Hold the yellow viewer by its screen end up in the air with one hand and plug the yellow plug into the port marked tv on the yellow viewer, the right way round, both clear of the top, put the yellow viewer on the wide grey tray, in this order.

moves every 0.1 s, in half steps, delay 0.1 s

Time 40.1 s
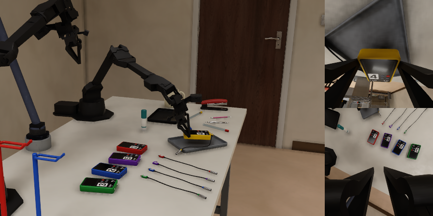C516 R428562598517597517521513403018 L530644655546589496503502600065

hold
L506490495496500493500
L505498493495502491500
L504508491
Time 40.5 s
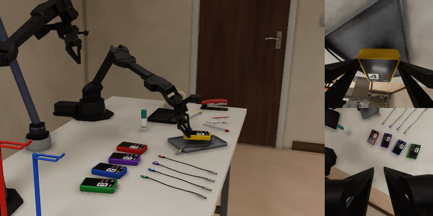C516 R428562598517597517521513403018 L530645655547588496503503600065

L503510489
L503510492496502493500
L501508493
L502506495
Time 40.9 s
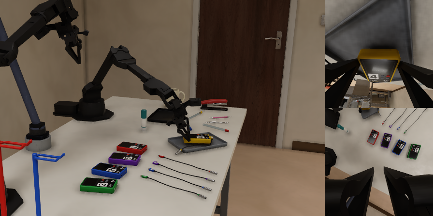C516 R428562598517597517521513403018 L530648655549587495503504600065

L503504492
hold
hold
hold
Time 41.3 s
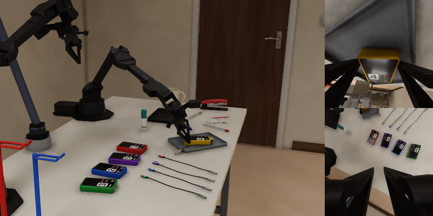C516 R428562598517597517521513403018 L530650655550587495503504600065

L502496495499502498510
hold
hold
hold
L504474491497502495500
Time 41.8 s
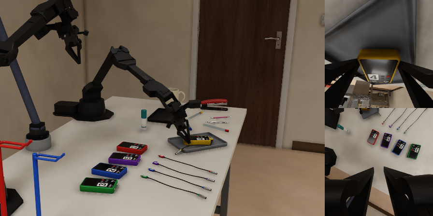C516 R428562598517597517521513403018 L530650655550587495503504600066

L509440486494502492500
L511412483490500489500
L511390483
L503374485486502487500
L488370490486506487500
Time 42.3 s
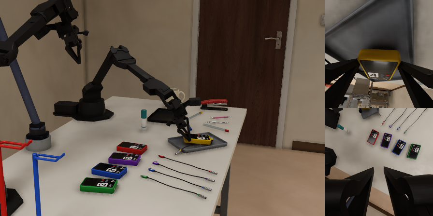C516 R428562598517597517521513403018 L530644655550586495503505600066

L469368493485508485500
L455366496485508485500
L451372497484508483500
L452382498485508485500
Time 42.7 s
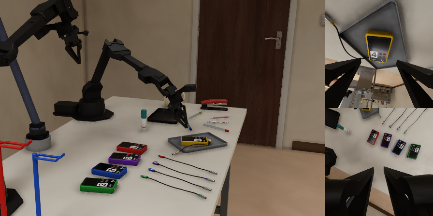C516 R428562598517597517521513403018 L525632655553584489506509599066

L462400502486506487500
L472418503490504489500
L481434503491504491500
hold
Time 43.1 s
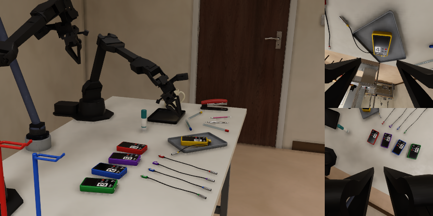C516 R428562598517597517521513403018 L519621655556581484510512599066

L495454498494502492500
hold
hold
hold
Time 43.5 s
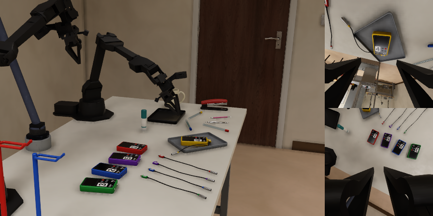C516 R428562598517597517521513403018 L518621655557581484510512599066

L501460497
hold
hold
hold
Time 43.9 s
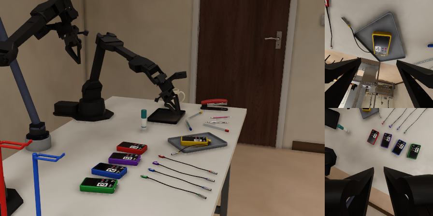C516 R428562598517597517521513403018 L518621655557581484510512599066

hold
hold
hold
hold
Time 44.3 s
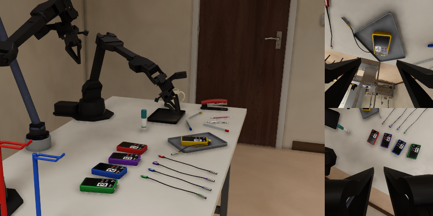C516 R428562598517597517521513403018 L518621655557581484510512599066

done
